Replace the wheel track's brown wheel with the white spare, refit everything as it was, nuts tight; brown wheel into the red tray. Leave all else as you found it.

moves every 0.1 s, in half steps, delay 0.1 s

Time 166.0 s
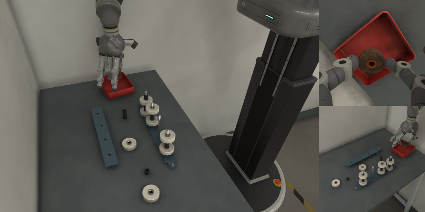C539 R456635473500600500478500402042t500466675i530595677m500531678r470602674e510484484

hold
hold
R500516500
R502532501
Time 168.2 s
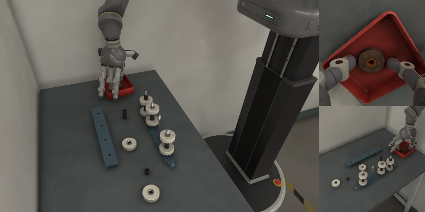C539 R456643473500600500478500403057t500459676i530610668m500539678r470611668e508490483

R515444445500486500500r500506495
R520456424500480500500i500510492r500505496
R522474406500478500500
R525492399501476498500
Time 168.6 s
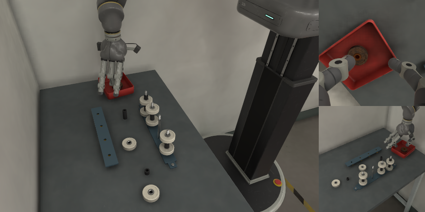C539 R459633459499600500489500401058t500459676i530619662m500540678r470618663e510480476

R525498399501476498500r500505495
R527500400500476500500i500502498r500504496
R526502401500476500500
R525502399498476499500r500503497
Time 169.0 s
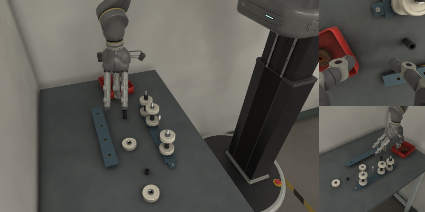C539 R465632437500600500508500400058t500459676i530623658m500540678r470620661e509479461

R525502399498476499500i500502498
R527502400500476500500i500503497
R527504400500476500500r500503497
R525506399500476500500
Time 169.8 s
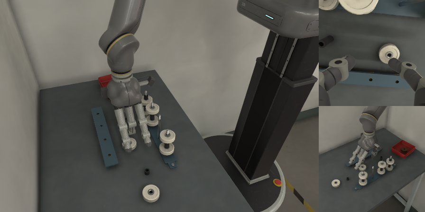C539 R475635395500600501542501409058t500459676i530622659m500540678r470618663e510484437

R506530477497494501500
R499518497r500503497
R500506500r500503497
hold
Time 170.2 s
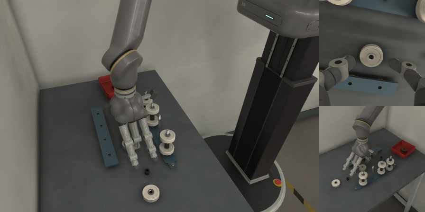C539 R477641388500600500547500412058t500459676i530622659m500540678r470622659e509490432

Rr500505496
R499502502
R499512502
R500524500r500501499
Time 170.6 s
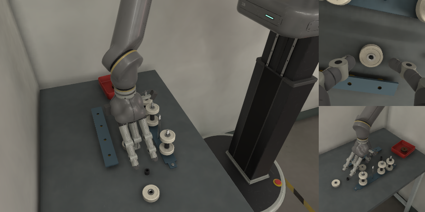C539 R477642388500600500547500412058t500459676i530622659m500540678r470624657e509490432

R501528498
R500522500
R500512500
hold
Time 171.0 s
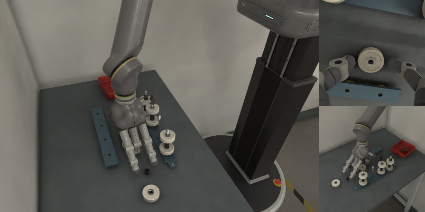C539 R477647387500600500547500412058t500459676i530622659m500540678r470625657e508494430

hold
Rt500504500i500502498m500496500
Rt500511500m500489500
Rt500505499i500501499m500492499r500498502
Rt500511498i500498501m500484496r500494505
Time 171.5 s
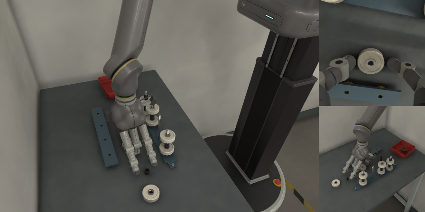C539 R477647387500600500547500412048t500463676i530621660m500534678r470625657e508494430

Rt500516496i500495504m500477493r500493506
Ri500493506m500479494r500493506
Rt500516496i500494504r500492506
Ri500495503m500479494r500492506
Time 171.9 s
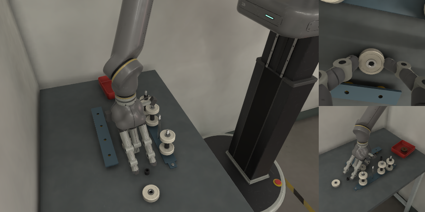C539 R477647387500600500547500412041t500466675i530614666m500530677r470619662e508494430

R500496500i500496503r500492506
R500482500i500493504r500492505
R500462500r500492505
R500434500i500497502r500495503
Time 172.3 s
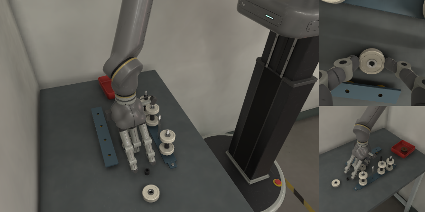C539 R477644387500600500547500412041t500467675i530606671m500531677r470608670e509491431

R500408500i500496502r500494503
R502396501500496500500
R505398503501488498500i500498501
R522414507501464498500i500497501r500496502
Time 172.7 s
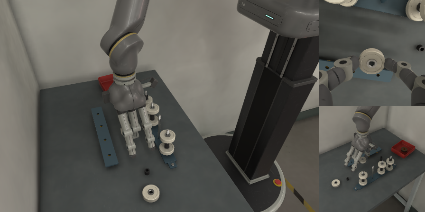C539 R478624388499600499549500413041t500467675i530601674m500531677r470601674e514474437

R539434514501436498500i500497501r500495502
R554458520501414498500
R560480521501400498500i500496501r500496501e508476539
R563492521500394500500e504482537
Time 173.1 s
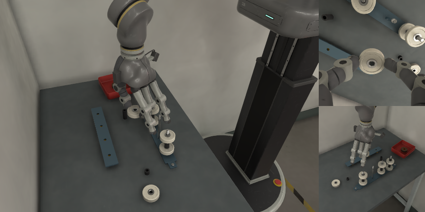C539 R487611391500600500587500450041t500467675i530598675m500531677r470596676e518465445

R563498521500398500500e506484531
R557508519501410498500
R545522516501426498500
R525534510500456500500
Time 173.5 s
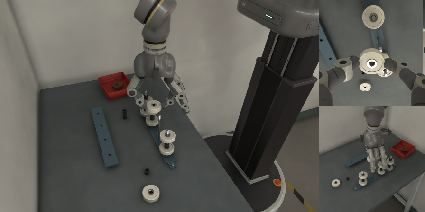C539 R500612395500600500598500522041t500467675i530595676m500531677r470595676e519463450

R509538504500484500500
R503524499
hold
hold
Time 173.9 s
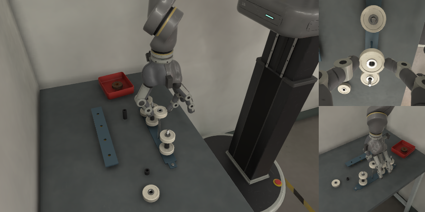C539 R502618396500600500594500535041t500467675i530595676m500531677r470595676e517466448

hold
hold
R500502500
R500506500
R500508500
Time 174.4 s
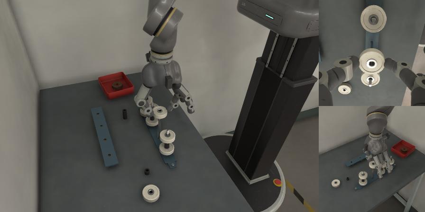C539 R502619396500600500594500535041t500467675i530595675m500531677r470595676e516466447

R500508500
R500510500
R500510500
R500510500
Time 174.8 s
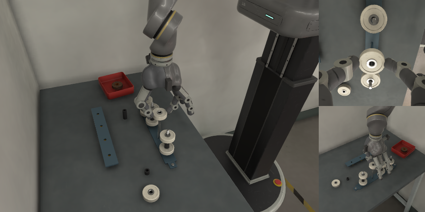C539 R502621396500600500594500535041t500467675i530595676m500531677r470595676e516468446

R500508500
R500508500
R500510500
R500510500
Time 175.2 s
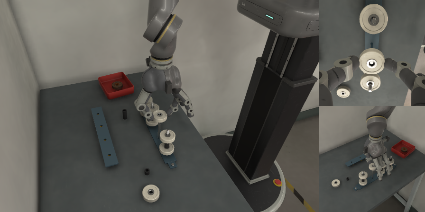C539 R502623396500600500594500535041t500467675i530595676m500531677r470595676e515469445

R500508500
hold
hold
R500500500
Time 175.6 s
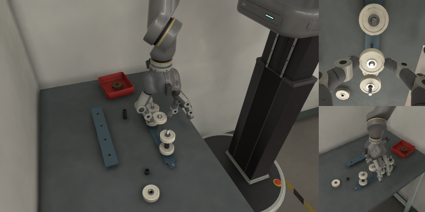C539 R502624396500600500594500535041t500467675i530595676m500531677r470595676e515470445

hold
R500502500
R500514500
R500528500
R500540500
R500548500
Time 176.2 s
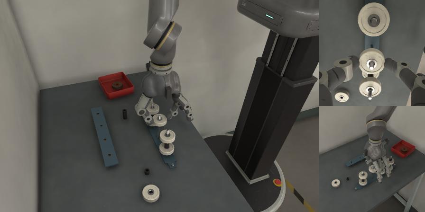C539 R502629396500600500594500535041t500467675i530595676m500531677r470595676e513474442

R502550501
R502548501
R499546502
R500540500
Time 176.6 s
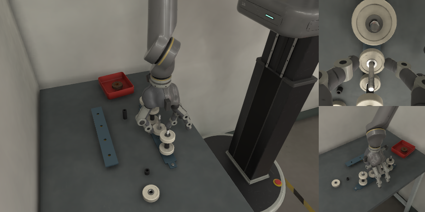C539 R502640396500600500594500535041t500467675i530595676m500531677r470595676e510483437

R502530501
R500518500
R500508500
R500502500
